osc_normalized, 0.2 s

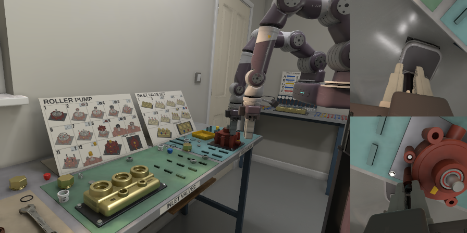R 419 -30 91, 0 1 -100, 22 -97 -1, 12. L 360 220 151, 0 -1 -100, 12 -99 1, 19. Base. Camera 428 1082 378, 26 -94 -20, -96 -27 5

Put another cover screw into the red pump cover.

[-0.001, -0.001, -0.002, -0.003, 0.003, 0.000, 0.53, 0.000, 0.000, 0.000, 0.000, 0.000, 0.000, 0.59, 0.000, 0.000, 0.000]
